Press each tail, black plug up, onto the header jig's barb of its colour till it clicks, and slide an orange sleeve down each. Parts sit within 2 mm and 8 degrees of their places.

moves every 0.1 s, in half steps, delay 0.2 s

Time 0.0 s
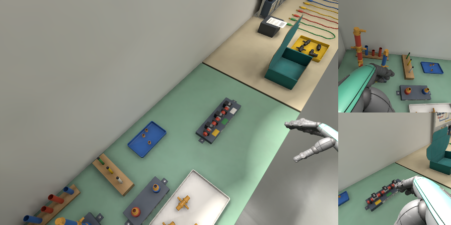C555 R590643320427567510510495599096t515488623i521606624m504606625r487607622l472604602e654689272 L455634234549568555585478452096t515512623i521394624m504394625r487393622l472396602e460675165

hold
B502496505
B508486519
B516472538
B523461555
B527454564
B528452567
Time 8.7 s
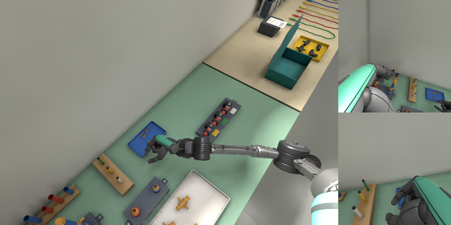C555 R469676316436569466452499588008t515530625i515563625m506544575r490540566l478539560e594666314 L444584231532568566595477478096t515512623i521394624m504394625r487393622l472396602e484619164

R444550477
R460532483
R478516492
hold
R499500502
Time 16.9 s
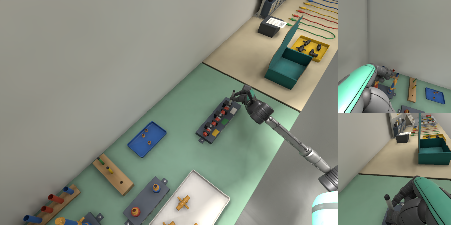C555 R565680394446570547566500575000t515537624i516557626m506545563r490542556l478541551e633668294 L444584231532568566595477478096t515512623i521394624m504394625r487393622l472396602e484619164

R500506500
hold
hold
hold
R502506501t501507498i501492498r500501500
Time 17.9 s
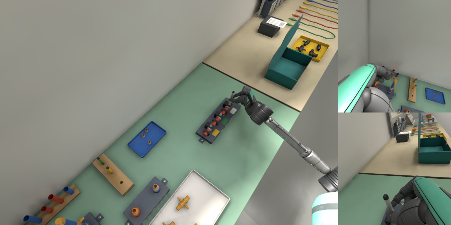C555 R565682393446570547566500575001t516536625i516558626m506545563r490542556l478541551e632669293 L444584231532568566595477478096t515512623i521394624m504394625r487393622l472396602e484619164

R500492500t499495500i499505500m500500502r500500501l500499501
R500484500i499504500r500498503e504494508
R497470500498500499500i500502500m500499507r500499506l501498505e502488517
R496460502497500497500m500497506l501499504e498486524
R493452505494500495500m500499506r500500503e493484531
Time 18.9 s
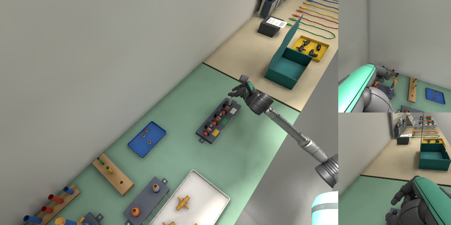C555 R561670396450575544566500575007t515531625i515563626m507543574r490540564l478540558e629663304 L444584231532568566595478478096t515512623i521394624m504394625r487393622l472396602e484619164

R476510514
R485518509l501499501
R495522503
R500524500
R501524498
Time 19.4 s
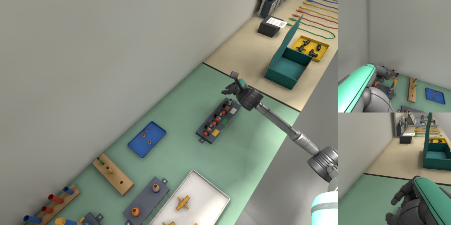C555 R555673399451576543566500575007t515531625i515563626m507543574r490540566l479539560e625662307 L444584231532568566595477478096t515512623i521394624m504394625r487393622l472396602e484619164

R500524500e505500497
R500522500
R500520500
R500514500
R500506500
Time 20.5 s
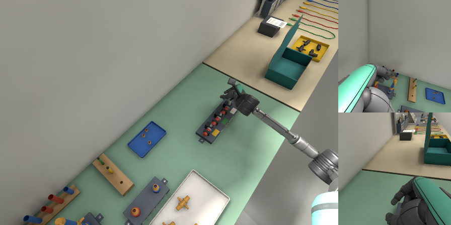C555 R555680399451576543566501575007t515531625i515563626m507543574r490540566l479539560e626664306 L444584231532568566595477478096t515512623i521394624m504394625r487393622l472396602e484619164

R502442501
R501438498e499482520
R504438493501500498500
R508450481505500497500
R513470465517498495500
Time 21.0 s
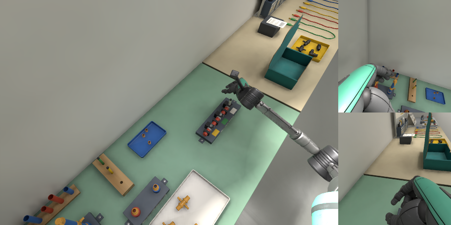C555 R556668398451576543566500575007t515531625i515563626m507543574r490540566l479539560e626661309 L444584231532568566595477478096t515512623i521394624m504394625r487393622l472396602e484619164

R519490451528498492500
R524506439533498491500
R526514433534498489500e555514429
R528520435534498489500e555506426
R527524445534498489500e550502427
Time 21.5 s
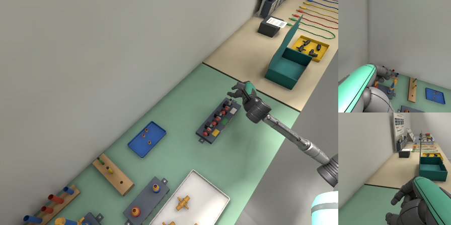C555 R561665386455568558564480574007t515531625i515563626m507543574r490540566l479539560e635664297 L444584231532568566595477478096t515512623i521394624m504394625r487393622l472396602e484619164

R529540462532500493500e539502431
R529554480528500492500e530502442
R524554496521498494500e517502460
R518540507514498496500e509502476
R508522506
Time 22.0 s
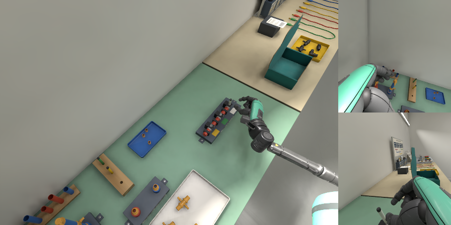C555 R568674378460555573561457566007t515531625i515563626m507543574r490540566l479539560e644665282 L444584231532568566595477478096t515512623i521394624m504394625r487393622l472396602e484619164

R503508503503500500500
hold
hold
hold
R493510515
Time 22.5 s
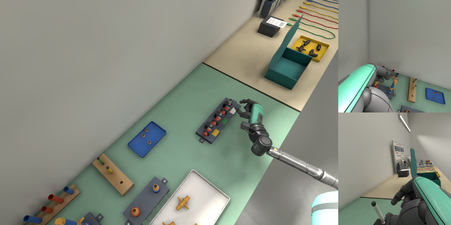C555 R569677379460553575561454565007t515531625i515563626m507543574r490540566l479539560e644665281 L444584231532568566595477478096t515512623i521394624m504394625r487393622l472396602e484619164

R484522529
R478528539502500501500
R477526538
R477516531e474508528
R479506522e480504528
R487498513
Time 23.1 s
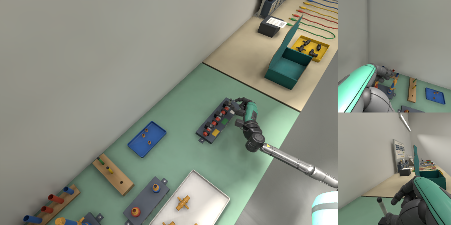C555 R565682387459552575561454565007t515531625i515563626m507543574r490540566l479539560e638668286 L444584231532568566595477478096t515512623i521394624m504394625r487393622l472396602e484619164

hold
hold
Rt500504500i500496500
R500500500t500506500i500494500
Rt500506500i500494500
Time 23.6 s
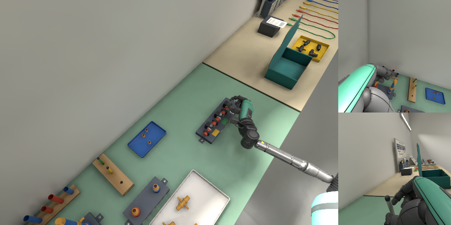C555 R562683389459552575561454565007t515531625i515563626m507543574r490540566l479539560e636668289 L444584231532568566595477478096t515512623i521394624m504394625r487393622l472396602e484619164

Rt500506500i501494500
Rt500501499i500497499
Rt500505498i501494498r500500499l500500499
Rt501510496i502490496m500500497r500500497l500500497
Rt501511496l501500497
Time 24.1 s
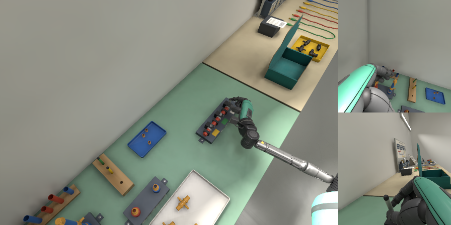C555 R562683389459552575561454565000t515535625i516557626m507543574r490540566l479539560e636668289 L444584231532568566595477478096t515512623i521394624m504394625r487393622l472396602e484619164

Rt501511497i502490497m500500497r500500497l501500497
Rm500500497r500500497l501500497
Rt501510497i501490496m500500497r500500497
Rm500500497r500500497l500500498
Rm500500497r500500497l500500498
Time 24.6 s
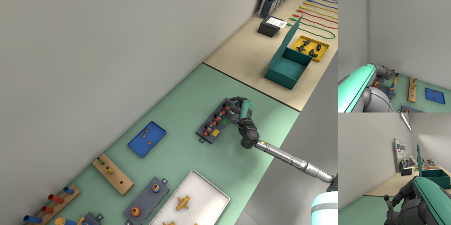C555 R562683389459552575561454565000t515537624i517557626m507544569r490540561l480539555e636668289 L444584231532568566595477478096t515512623i521394624m504394625r487393622l472396602e484619164

hold
R502498501499500502500m500500497r499501498l500501498
R502498504493500505500
R503496505486500507500
R504494508480500509500m500501498r500501499l500501499
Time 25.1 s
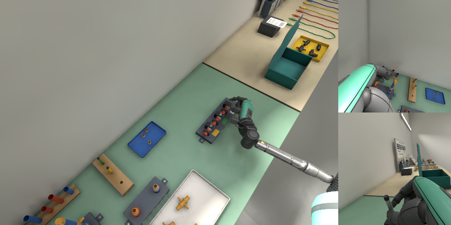C555 R562683389459552575561455565000t515537624i516557625m507544565r490541558l479540552e636668289 L444584231532568566595477478096t515512623i521394624m504394625r487393622l472396602e484619164

R507492511474500513500
R507494514470500514500e503486518
R509494515469500516500r500502499l500501499e505484522
R507494516467500515500e502484523
R507496514470500514500e499488520
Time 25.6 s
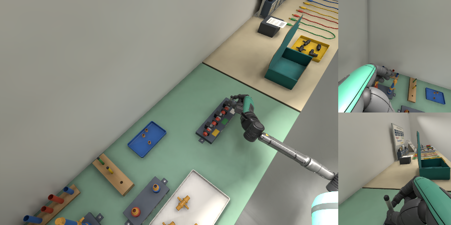C555 R564682391453562563565475572000t515537624i516557625m507545563r490542557l478541551e637666292 L444584231532568566595477478096t515512623i521394624m504394625r487393622l472396602e484619164

R504494511474500513500
R505498507482500509500
R503498505488500505500
hold
hold
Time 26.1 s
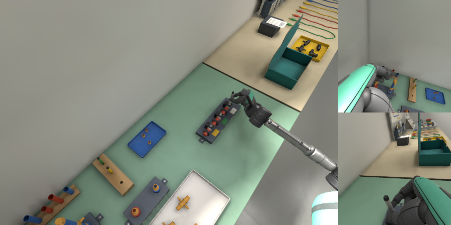C555 R565681394446568549566498575000t515537624i516557625m507545563r490543556l478542550e637664295 L444584231532568566595477478096t515512623i521394624m504394625r487393622l472396602e484619164

R500500500499500502500
hold
hold
R500502500
R502504501
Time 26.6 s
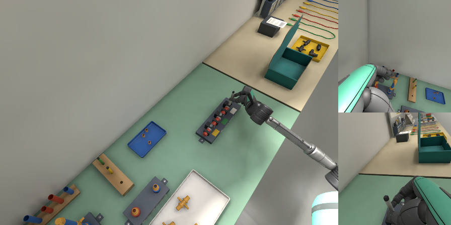C555 R565681394445569548566501575000t515537624i516557625m507545563r490543556l478542550e636664296 L444584231532568566595477478096t515512623i521394624m504394625r487393622l472396602e484619164

R502506501
R500506500
R500506500
R500504500
hold
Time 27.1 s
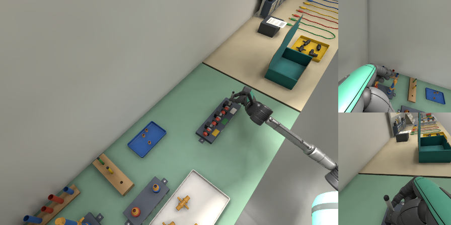C555 R565682394445569548566501575000t515537624i516557625m507545563r490543556l478542550e636664295 L444584231532568566595477478096t515512623i521394624m504394625r487393622l472396602e484619164

hold
hold
R501500498t501505499i501495499
Rt499500500i500499500
Rt500499500i500501500
R500500500t500499500i500501500
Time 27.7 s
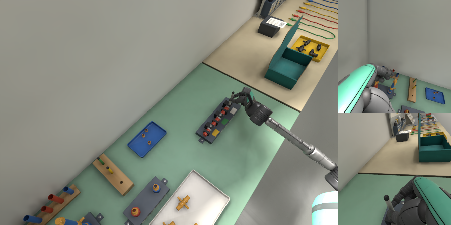C555 R565683394445569548566501575000t515536624i516557626m507545563r490543556l478542550e636664295 L444584231532568566595477478096t515512623i521394624m504394625r487393622l472396602e484619164

Rt501498500i500502500
Rt500497500i499503500
Rt500496500i499504500m500499504r500498504l500499503
Rr500499503
Rm500498505r500498507l501498506
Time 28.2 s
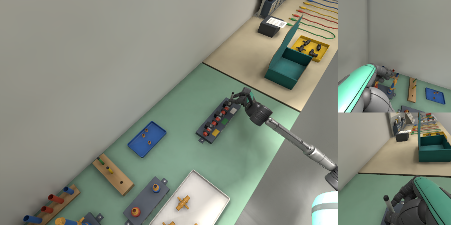C555 R565683394445569548566501575004t515533625i515560626m507545563r490543556l478542551e636664295 L444584231532568566595477478096t515512623i521394624m504394625r487393622l472396602e484619164

Rm499500506r500499505l501499503
Rr500500504
Rm500501504r500500502l500500502
Rr500500502
R500500500m500500502
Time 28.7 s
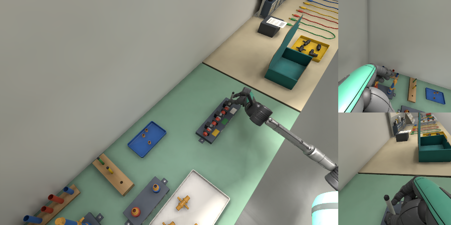C555 R565683394445569548566501575007t515531625i515563626m506543571r490541564l479540556e636664295 L444584231532568566595477478096t515512623i521394624m504394625r487393622l472396602e484619164

Rm500500502r500499501l500500502
hold
R500496500
R500490500
R498478499500500497500
R496464499498500496500e502484520
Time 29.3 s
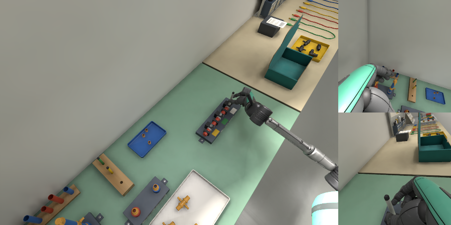C555 R565682394445569548566501575007t515531625i515563626m507544574r490540566l478539559e636664295 L444584231532568566595477478096t515512623i521394624m504394625r487393622l472396602e484619164

R493454502495498493500
R492452504494498492500
R484458507494500492500
R474470513494500492500
R468484517495500493500
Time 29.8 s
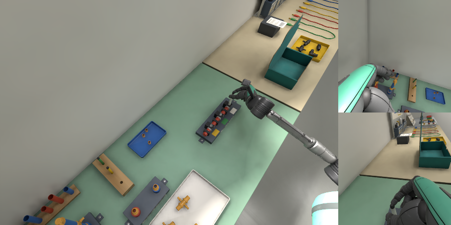C555 R563673395449573545566500575007t515531625i515563626m507544574r490540566l478539559e635660302 L444584231532568566595478478096t515512623i521394624m504394625r487393622l472396602e484619164

R466496516497500495500e478480539
R473504514497500497500
R481514510
R491520505
R496524502
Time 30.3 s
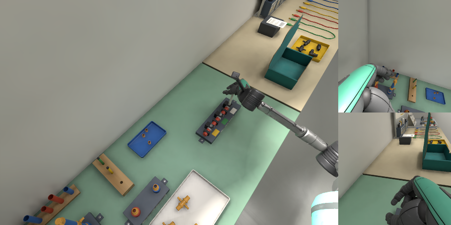C555 R556672398452577542566500575007t515531625i515563626m507544574r490540566l478539559e630657310 L444584231532568566595477478096t515512623i521394624m504394625r487393622l472396602e484619164

R500524500
R500524500
R503532500
R502538501r500501502
R502542504m499500502
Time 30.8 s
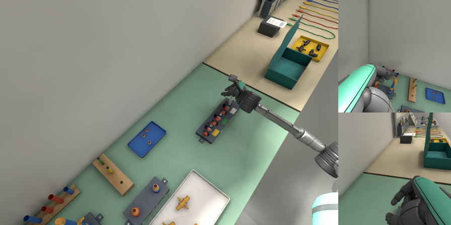C555 R556675398452576543566499575007t515531625i515563626m507543573r490540565l478539559e629658310 L444584230532568567595478477096t515512623i521394624m504394625r487393622l472396602e484619164

R500542503
R500542503m500500503
Rm500500504r499500503
hold
Rr499500504
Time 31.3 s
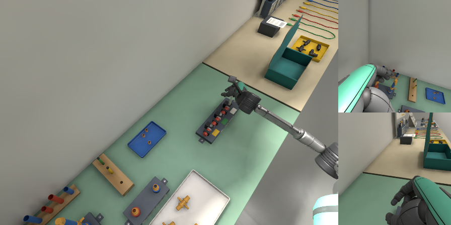C555 R556676398453577543565498576007t515531625i515562626m506543572r490540565l478539559e629658310 L444584229532567567595478477096t515512623i521394624m504394625r487393622l472396602e484619164

Rm500500505
R500538503
R500522503r500501503e505502494
R502500504m501501505e504496498
R499464504e502490507
R491430498501498506500e496486515
R467428481502490504500m500500499r500500499
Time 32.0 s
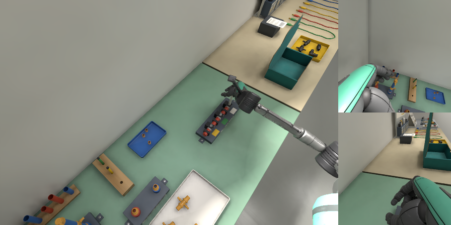C555 R556675398453578542566499575007t515531625i515563626m506544577r490541568l478540560e630656311 L444584230532568566595477478096t515512623i521394624m504394625r487393622l472396602e484619164

R439456463502480504500r500500498
R416490452500472503500m500499498
R408508451500468503500m500500498e487494513
R407518450500468503500e486490514
R407518450500468503500
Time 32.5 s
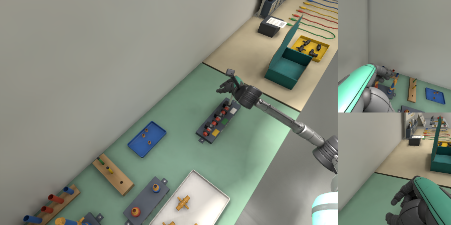C555 R543664391445576535554500584007t515531625i515563626m507544576r490541567l478539559e626654315 L444584230532568566595478478096t515512623i521394624m504394625r487393622l472396602e484619164

R404516447500468503500m500500499
R405518446500468503500
R405518448500468503500e469488522
R405518448499468504500e465486523
R406516451499468504500
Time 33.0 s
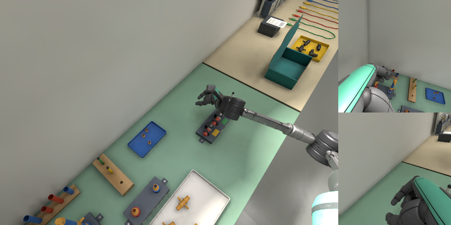C555 R519669378436575519530501595007t515531625i515563626m507544575r490541567l478539559e620651319 L444584231532568566595478478096t515512623i521394624m504394625r487393622l472396602e484619164

R407518450499468504500
R406518451500468503500
R404518450500468503500
R402518449500468503500
R402518449499468502500
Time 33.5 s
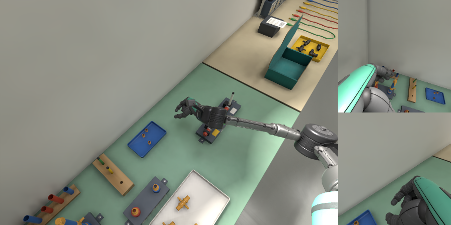C555 R494673365432573501503501600007t515531625i515563626m507544574r490541567l478539559e608651323 L444584231532568566595478478096t515512623i521394624m504394625r487393622l472396602e484619164

R402518449497468503500
R404518450499468504500
R405520448499468504500
R404518447500468503500
R401518447500468503500
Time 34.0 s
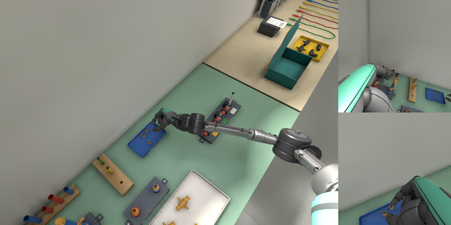C555 R470677351432571482475502597007t515531625i515563626m507544574r490541567l478539559e591657321 L444584231532568566595478478096t515512623i521394624m504394625r487393622l472396602e484619164

R401518447500468503500
R401520447499470504500
R402518449499470504500
R407520450500472503500
R416522452500476503500
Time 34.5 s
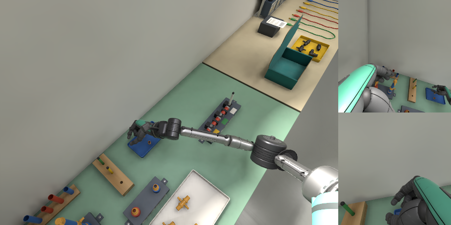C555 R446682337438570464450501587007t515531625i515563626m507544574r490541567l478539559e569657315 L444584231532568566595478478096t515512623i521394624m504394625r487393622l472396602e484619164

R435524460499484502500
R459520471500494500500
R481512485
R494506495
hold
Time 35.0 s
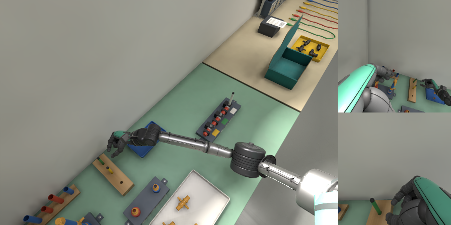C555 R429687327443569455438500578007t515531625i515563626m507544574r490541567l478539559e555653308 L444584231532568566595477478096t515512623i521394624m504394625r487393622l472396602e484619164

hold
hold
R488512493
R476522485499500502500
R468528479
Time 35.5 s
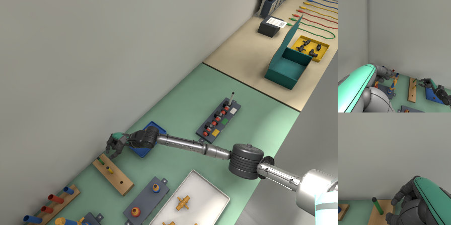C555 R428688327443569456438500579007t515531625i515563626m507544574r490541567l478539559e554653307 L444584231532568566595477478096t515512623i521394624m504394625r487393622l472396602e484619164

R470524480
R471518482
R477510484
R486504489
hold
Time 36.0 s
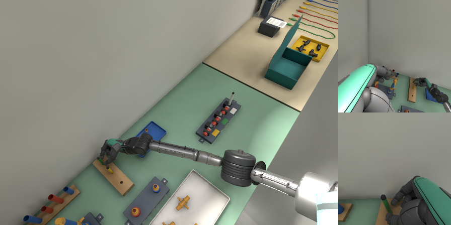C555 R421693322443569455438500579007t515531625i515563626m507544574r490541567l478539559e545650301 L444584231532568566595477478096t515512623i521394624m504394625r487393622l472396602e484619164

hold
Rt500504500i500496500
Rt500506500i501494500
Rt500506500i501493500
Rt500506500i501493500
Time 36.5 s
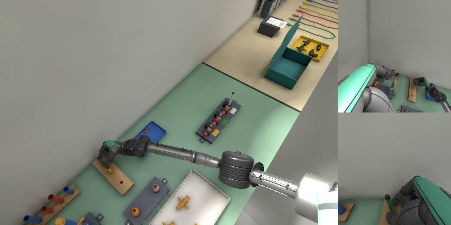C555 R420693322443569455438500579003t515534625i516559626m507544574r490541567l478539559e544650300 L444584231532568566595477478096t515512623i521394624m504394625r487393622l472396602e484619164

Rt500502499i500496499
Rt501507498i501492497m500500499r500500498l501500499
Rt501511496i502489495m500500497r500500497l501500497
Rt502513496i502492496
Rm500500497r500500497l501500497
